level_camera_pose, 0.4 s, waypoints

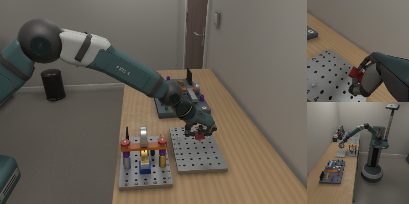R 152 506 698, -1 98 19, 100 0 5, 16, tips 18 25 107, 18 67 108, 6 45 63. Base. Camera 596, -1 46 89, 100 2 0
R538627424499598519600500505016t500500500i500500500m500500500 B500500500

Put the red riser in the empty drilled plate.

R538637427495598518600503506001t500505498i501494498
